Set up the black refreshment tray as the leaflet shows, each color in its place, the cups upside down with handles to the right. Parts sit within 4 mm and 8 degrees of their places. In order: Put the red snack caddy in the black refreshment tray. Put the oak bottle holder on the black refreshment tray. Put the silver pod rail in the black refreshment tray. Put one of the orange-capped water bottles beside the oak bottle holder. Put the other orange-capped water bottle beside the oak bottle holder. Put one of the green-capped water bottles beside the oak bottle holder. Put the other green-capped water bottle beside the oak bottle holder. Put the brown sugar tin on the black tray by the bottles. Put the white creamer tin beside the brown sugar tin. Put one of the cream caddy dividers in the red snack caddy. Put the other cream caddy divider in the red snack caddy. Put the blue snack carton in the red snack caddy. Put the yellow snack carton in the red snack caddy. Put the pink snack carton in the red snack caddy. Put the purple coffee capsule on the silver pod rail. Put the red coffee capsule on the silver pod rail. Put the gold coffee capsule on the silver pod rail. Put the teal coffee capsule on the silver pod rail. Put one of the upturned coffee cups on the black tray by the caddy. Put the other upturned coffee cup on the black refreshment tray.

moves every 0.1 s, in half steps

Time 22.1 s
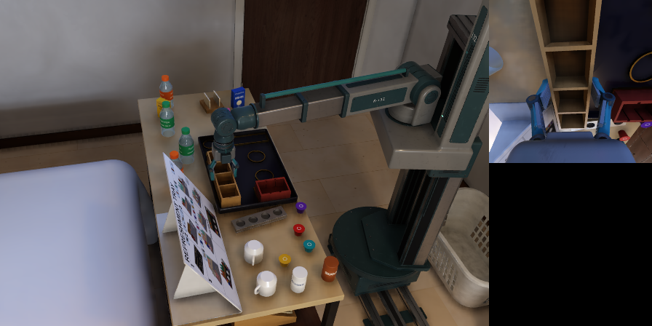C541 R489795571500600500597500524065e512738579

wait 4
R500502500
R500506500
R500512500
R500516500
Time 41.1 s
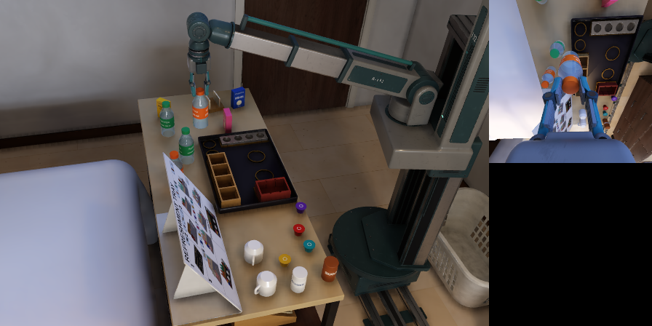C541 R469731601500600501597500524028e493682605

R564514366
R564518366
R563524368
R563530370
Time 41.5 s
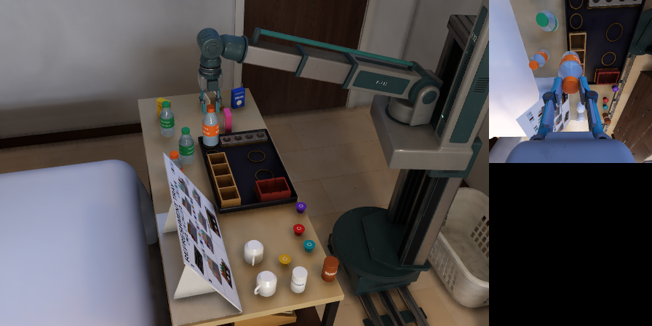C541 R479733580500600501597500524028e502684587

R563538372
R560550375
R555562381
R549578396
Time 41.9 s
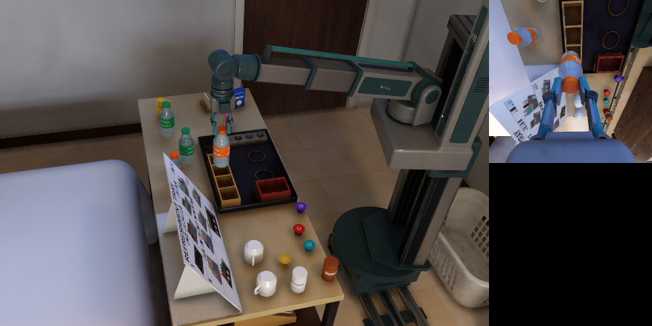C541 R488741561500600501597500524028e511691570

R540588415
R529586441
R517576464
R508554483
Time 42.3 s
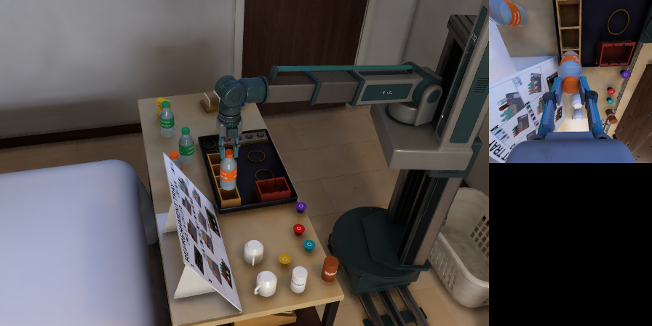C541 R493753550500600500597500524028e515702560

R505532493
R502514498
hold
hold
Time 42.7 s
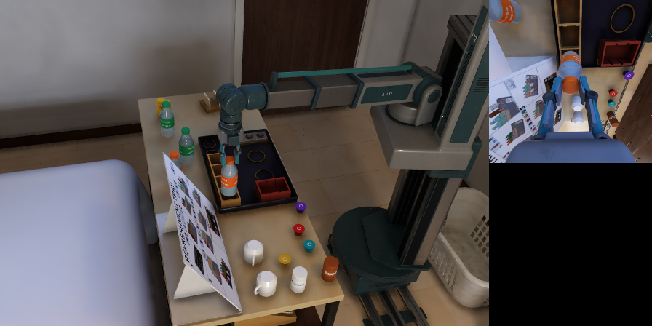C541 R494758549500600500597500524028e516706560

hold
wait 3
R500502500500498500500
R500506498
R500512498
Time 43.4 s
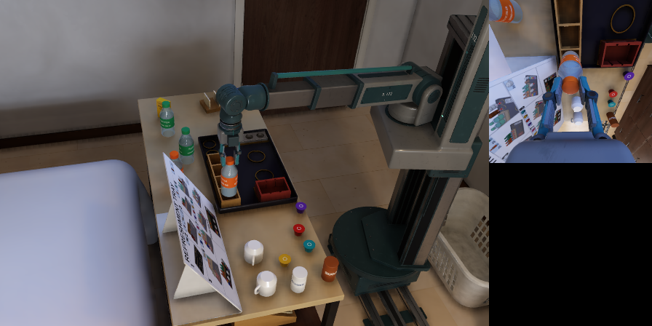C541 R494759549500600500597500525028e516707560

R500516498
R500526500
R500536500
R500544500
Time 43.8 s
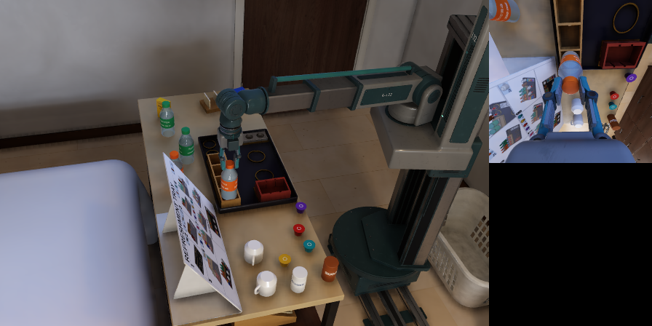C541 R494762549500600500597500525028e516710560

R500544500
R502536500
R502522500
hold
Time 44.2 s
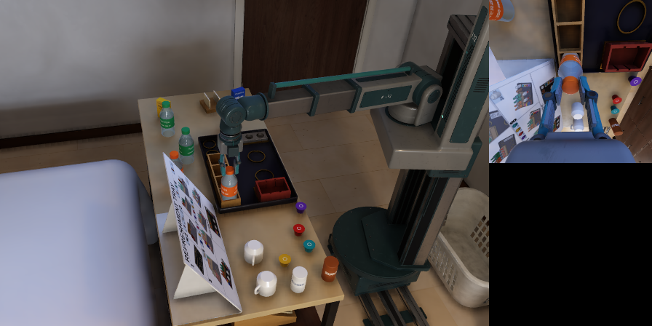C541 R494769549500600500597500525028e516715560

R500504500
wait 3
R500502500500500500515
hold
hold
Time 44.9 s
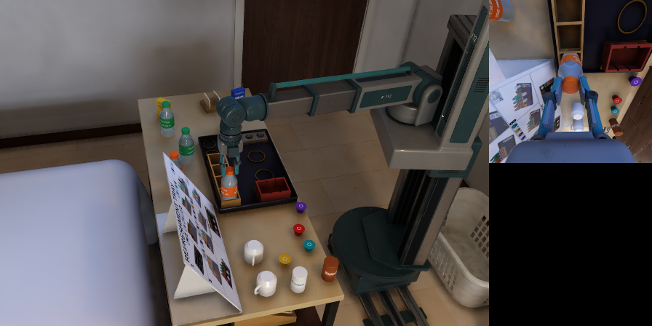C541 R494769549500600500597500525030e516716560

hold
hold
hold
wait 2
R500478500500500500506
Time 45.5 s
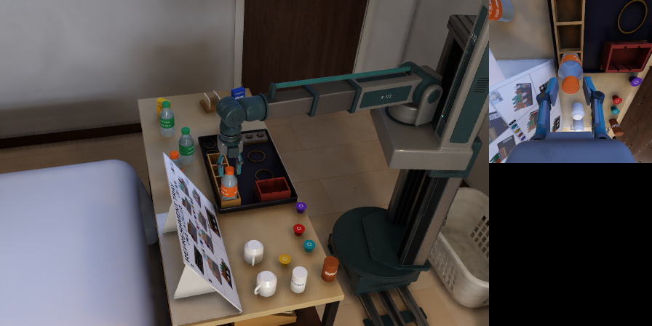C541 R494769549500600500597500525043e516716560

R493456503
R467434516
R437428529
R403442545
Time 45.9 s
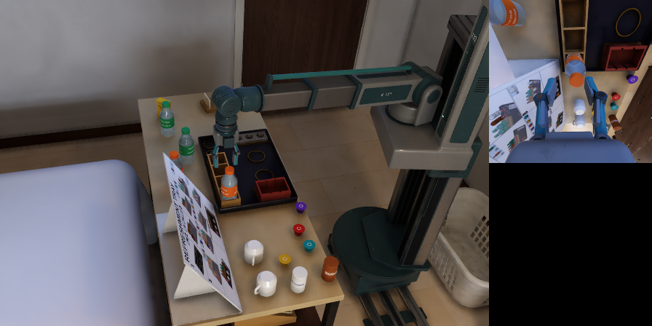C541 R489760551500600500597500525049e513709561

R381464556
R368484562
R363496565
R363506565
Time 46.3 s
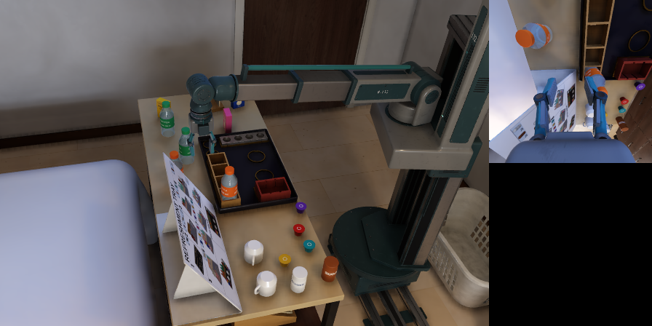C541 R469757560500600500597500525049e494705568

R366514564
R381526558
R400536546
R433540533
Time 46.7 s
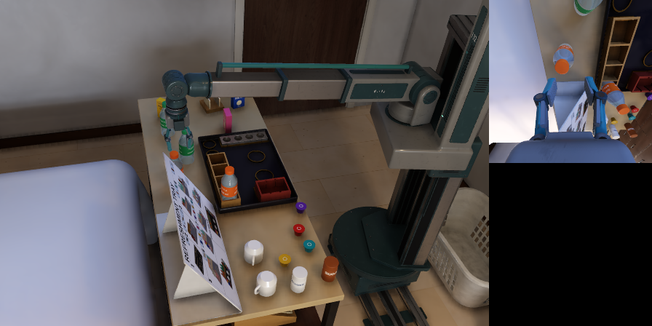C541 R451761569500600500597500525049e476707575

R461536519
R482524510
hold
hold
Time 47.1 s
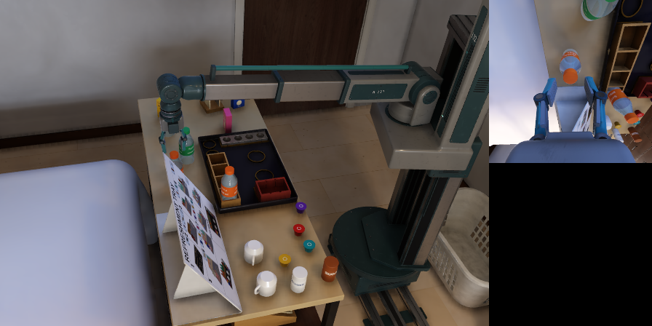C541 R447765570500600500597500525049e471711577

hold
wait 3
R500508500500502500500
R500518500
R500534500
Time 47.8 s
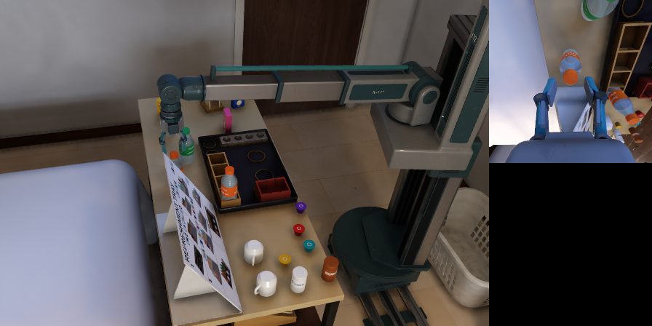C541 R447766570500600500597500524049e471712577

R500544500
R500540500
R500528500
hold
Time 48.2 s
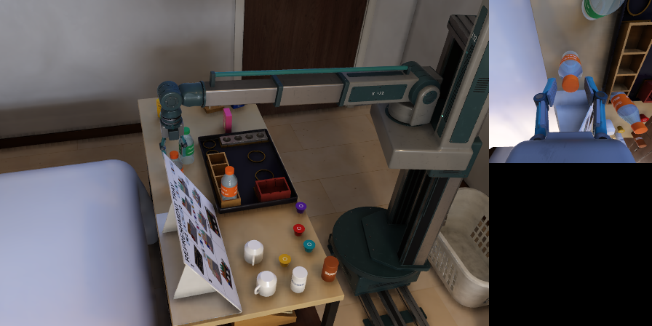C541 R447772570500600500597500524049e471717577

hold
hold
R500502500500500500472
hold
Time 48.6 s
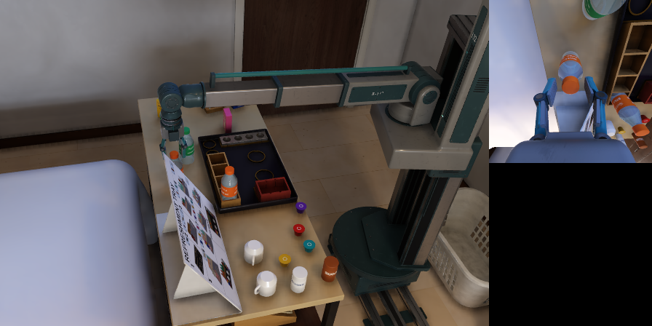C541 R447773570500600500597500524049e471718577

hold
hold
hold
hold
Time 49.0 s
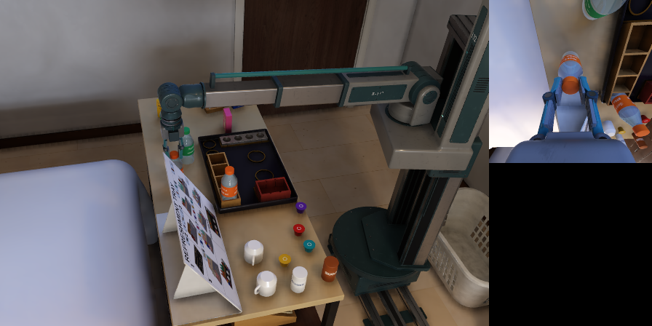C541 R447773570500600500597500524028e471718577

hold
hold
R500500500500500500504
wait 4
R502480500
R510460499
R535432495
R562414489
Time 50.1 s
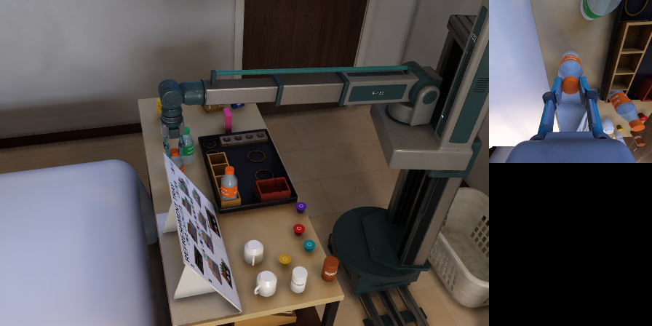C541 R448768570500600500597500524028e472714577

R589406484
R605410483
R616418480
R622426479
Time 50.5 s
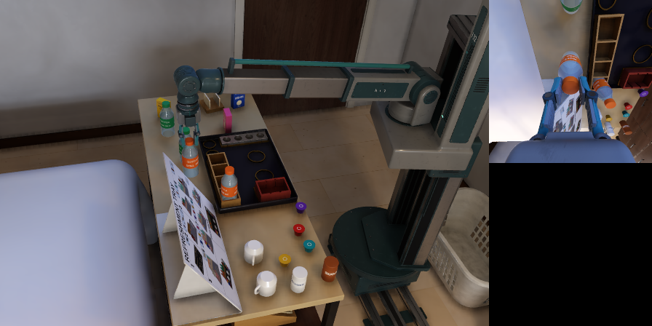C541 R463755568500600500597500524028e487702575

R624432479
R624442479
R614478480
R597518484
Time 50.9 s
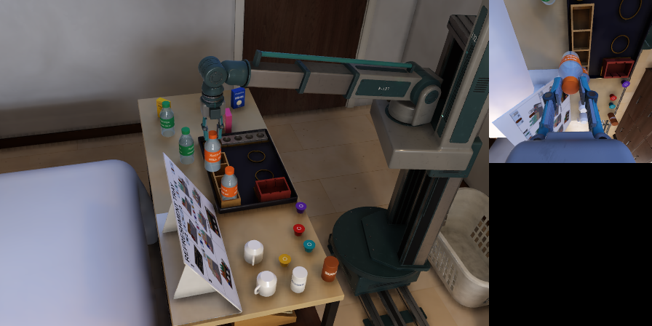C541 R480746565500600500597500524028e505695573

R564554489
R535572495
R512566498
R504550501
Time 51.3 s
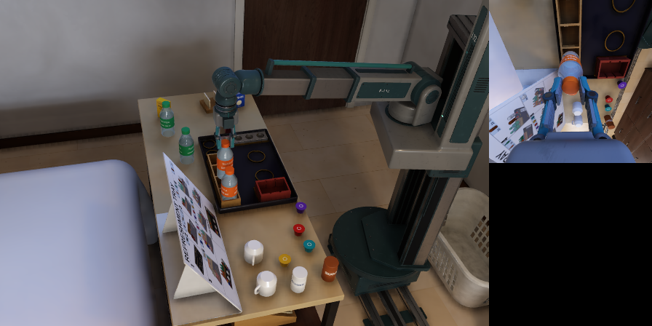C541 R490755563500600500597500524028e513703572

R500528500
R500512500
hold
hold
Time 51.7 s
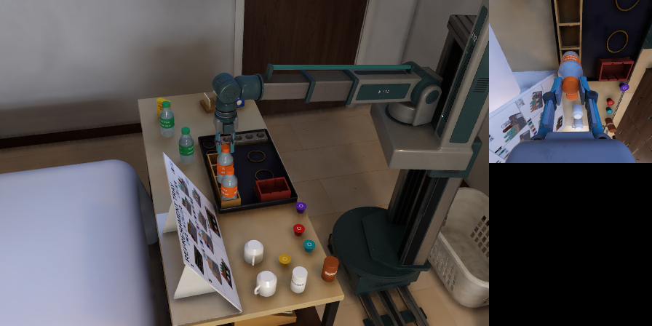C541 R490759563500600500597500524028e513706573

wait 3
R502500500
R502504500
R502510502
R500518500
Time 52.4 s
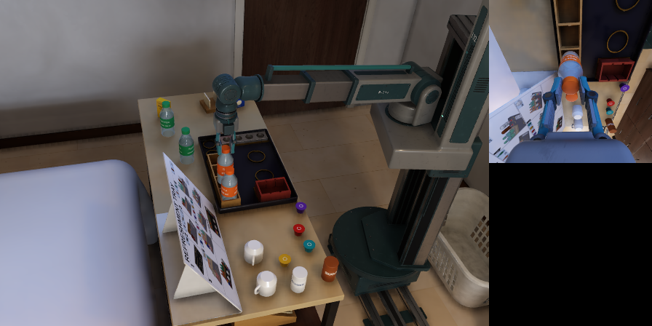C541 R490760563500600500597500524028e513707573

R500528500
R500536500
R500542500
R500544500
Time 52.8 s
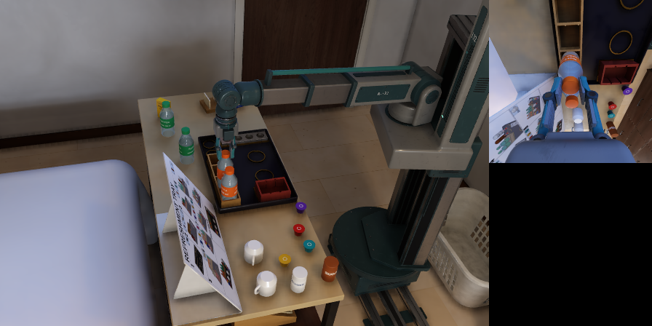C541 R490765563500600500597500524028e513712573

R500536500
R500522500
R500510500
hold
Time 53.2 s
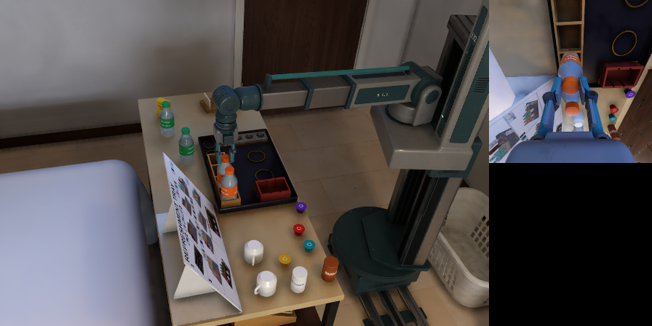C541 R490769563500600500597500524028e513716573

hold
hold
hold
R500500500500500500515
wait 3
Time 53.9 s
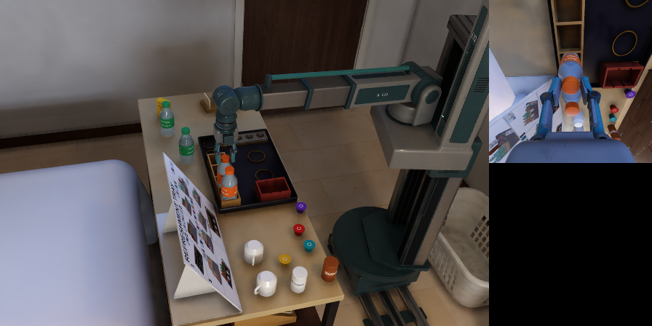C541 R490769563500600500597500524040e513716573

hold
hold
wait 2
R500482500
R497462504500500500506
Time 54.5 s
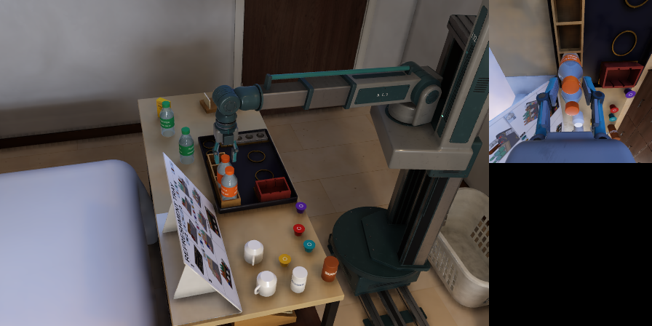C541 R490768563500600500597500524043e513716573

R483440520
R466430542
R442440566
R425460584
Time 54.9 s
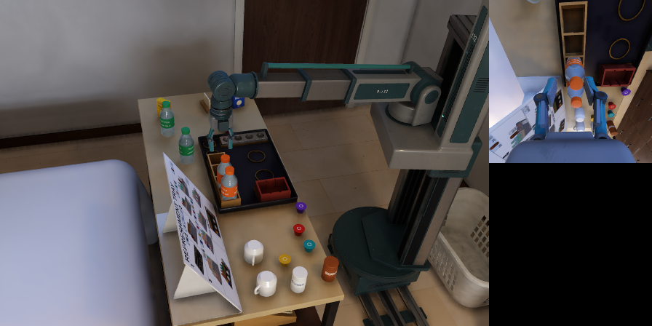C541 R485759570500600500597500524049e509707577

R416478595
R411492600
R408498604
R408504604
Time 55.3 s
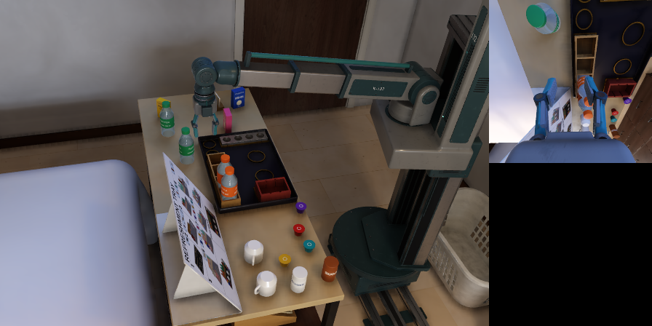C541 R471757585500600500597500524049e496705589

R409510602
R413518599
R425528584
R440536568
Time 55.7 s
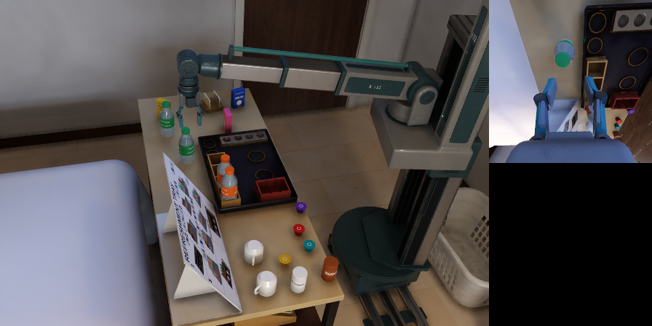C541 R458760599500600500597500524049e483707602

R461538545
R478534525
R490522511
hold
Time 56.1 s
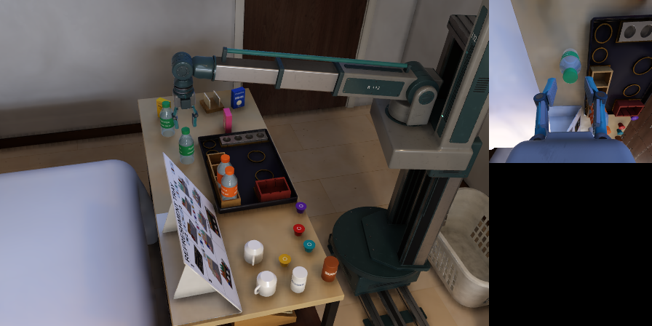C541 R454765604500600500597500524049e479711607

hold
hold
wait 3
R500508500
R500516502
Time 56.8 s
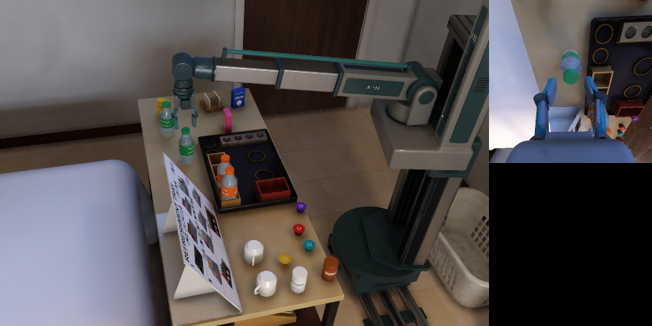C541 R454765604500600500597500524049e478712607

R500532502
R500544500
R500540500
R500528500
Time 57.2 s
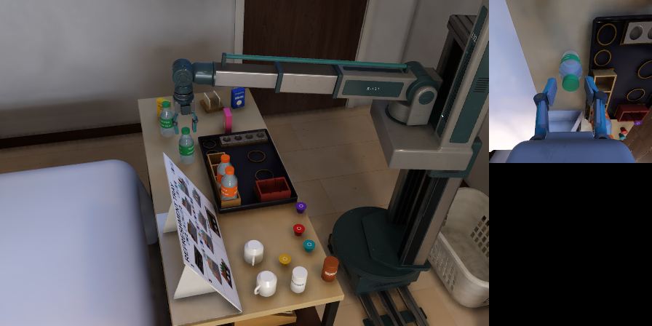C541 R454771604500600500597500524049e478717607

R500514500
hold
hold
R500500500500500500472
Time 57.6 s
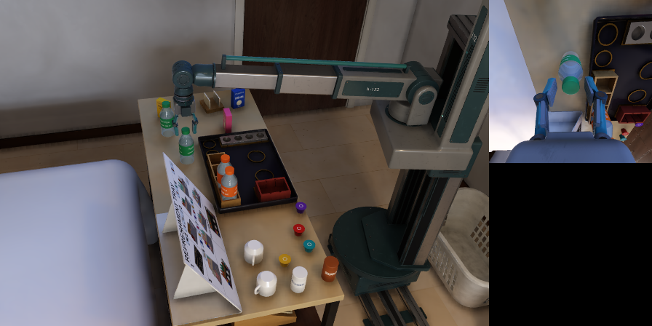C541 R454773604500600500597500524049e479718607

R500500500
hold
hold
hold
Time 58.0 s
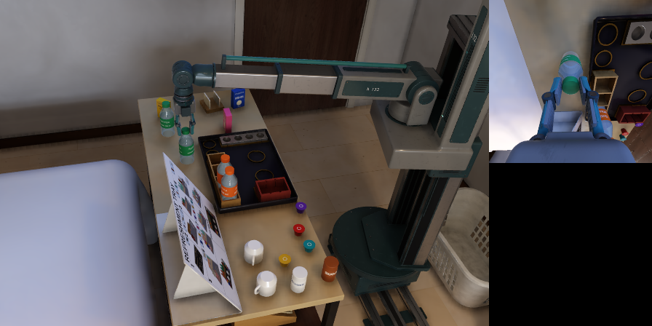C541 R454773604500600500597500524028e479718607

hold
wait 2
R502482498
R507460495500500500504
R521430483
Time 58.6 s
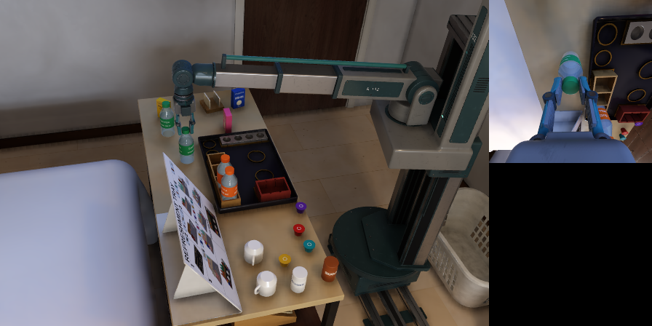C541 R454772604500600500597500524028e479717607

R541410467
R562404450
R577410438
R589420430
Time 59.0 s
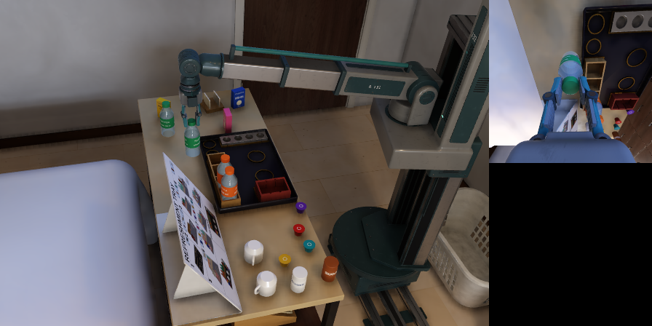C541 R462757598500600500597500524028e486705602

R593430426
R598438423
R598448423
R591480428
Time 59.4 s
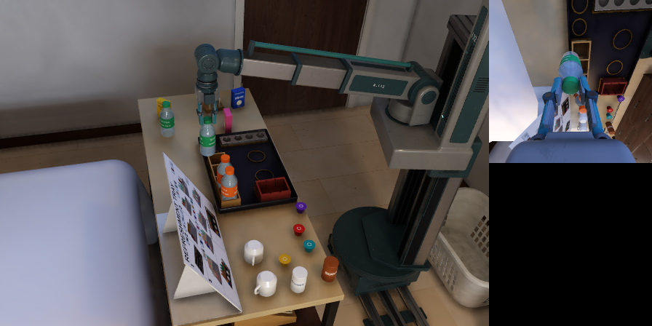C541 R476747586500600500597500524028e500696592

R577516438
R552552459
R527570478
R509562491
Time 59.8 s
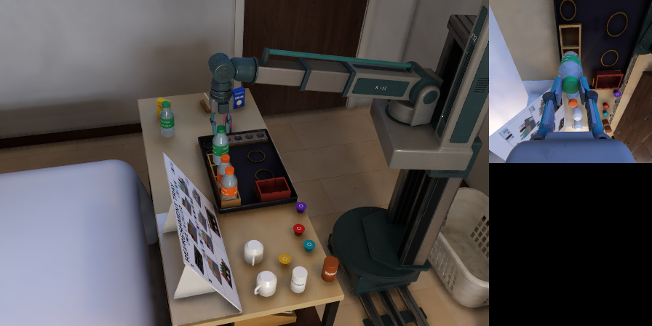C541 R486752578500600500597500524028e510701586

R502546498
R500526500
hold
R500504500
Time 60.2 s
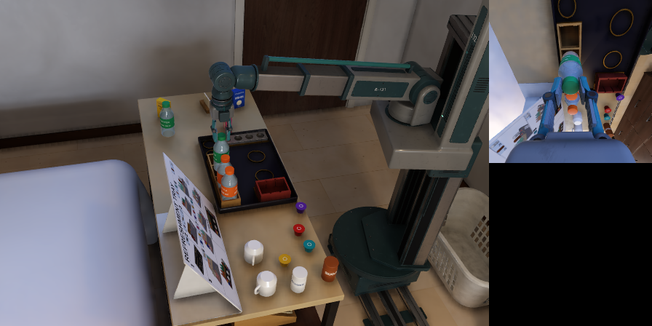C541 R487758578500600500597500524028e510706586

hold
hold
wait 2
R500502500
R500506500
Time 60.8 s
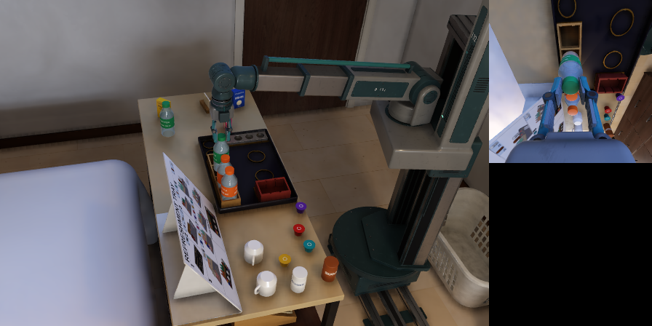C541 R487759578500600500597500524028e510706585

R500512500
R502516500
R502526500
R502534500
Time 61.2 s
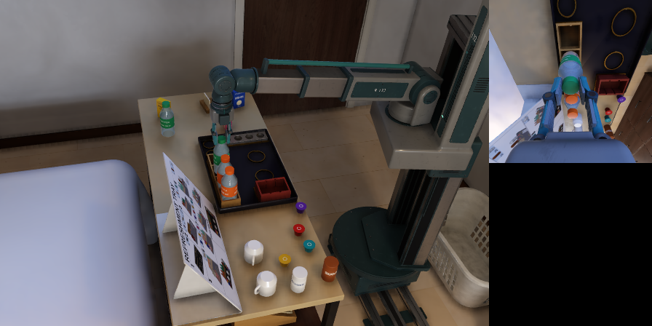C541 R487761578500600500597500524028e510709586

R500542500
R500544500
R500536500
R500524500
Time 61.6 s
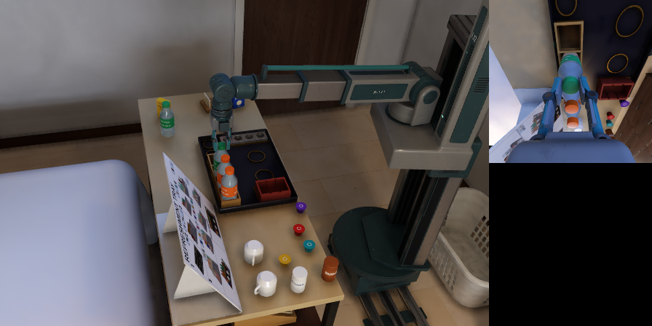C541 R487768578500600500597500524028e510715586

hold
hold
hold
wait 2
R500500500500500500515
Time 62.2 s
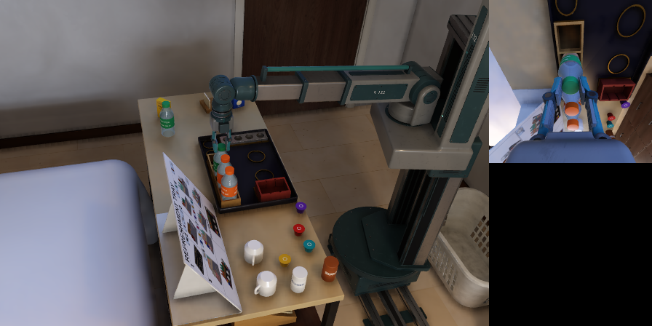C541 R487769578500600500597500524028e510716586

hold
hold
hold
hold
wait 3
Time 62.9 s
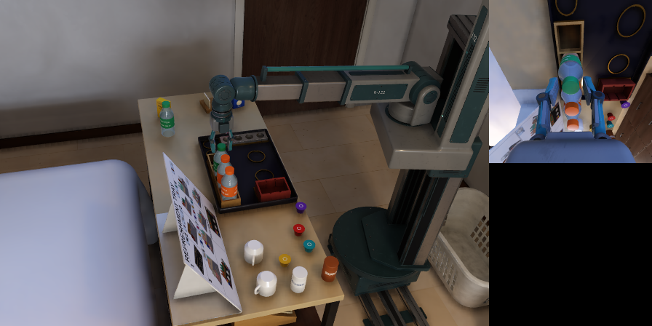C541 R487769578500600500597500524043e510716586

R500480500
R497458506500500500506
R480436525
R458428553
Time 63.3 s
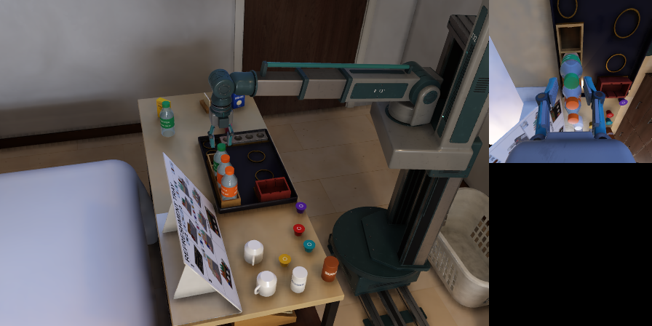C541 R485763580500600500597500524048e510712586

R434442581
R417462603
R407482612
R404494618
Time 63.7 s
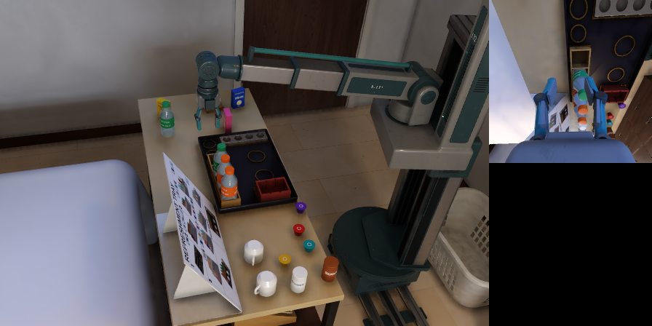C541 R473757595500600500597500524049e499705598

R402500619
R404502620500500500500
R404502620
R404502620
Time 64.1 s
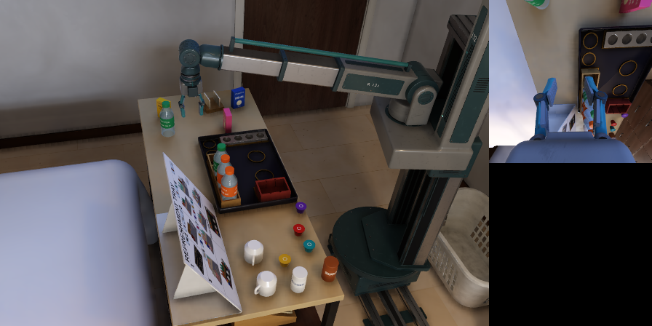C541 R460757611500600500597500524049e484705614

R402502619
R402504619
R404508618
R407516614
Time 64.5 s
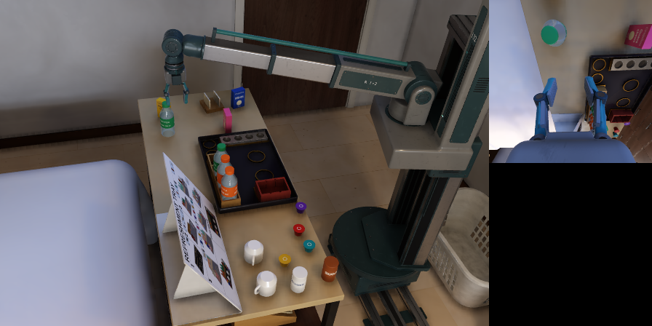C541 R443758631500600499597500524049e469705630

R419528600
R434538581
R456538554
R475532531
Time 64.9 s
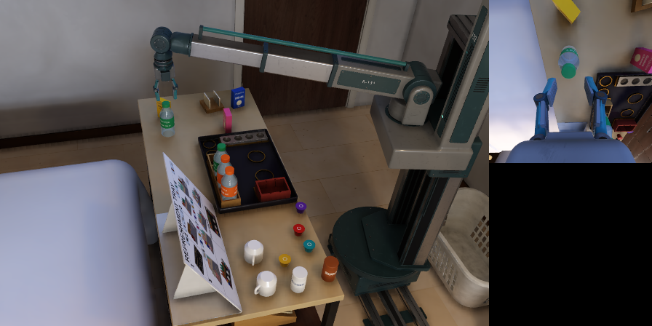C541 R433762643500600499597500524049e458709642

R490520513
hold
hold
R500502500
hold
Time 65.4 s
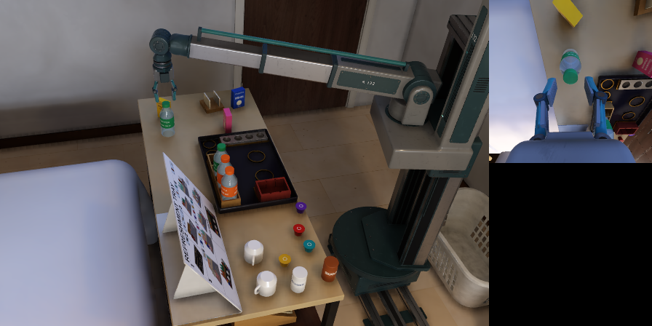C541 R432765644500600500597500524049e457711643

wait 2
R500508500
R500518500
R500534500
R500544500
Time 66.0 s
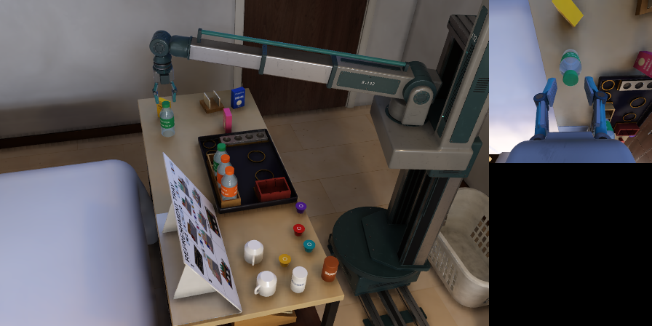C541 R432767644500600500597500524049e457713643

R500538500
R500528500
hold
hold
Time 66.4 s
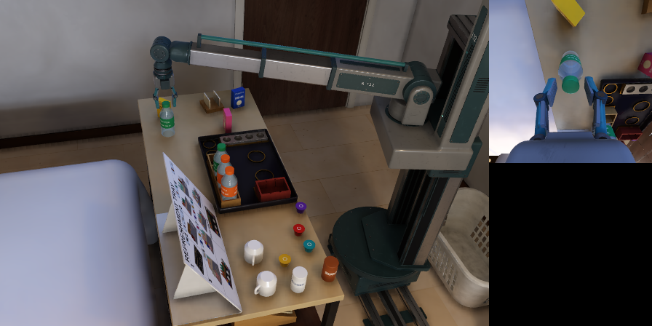C541 R432772644500600500597500524049e457718643

hold
R500500500500500500472
hold
hold
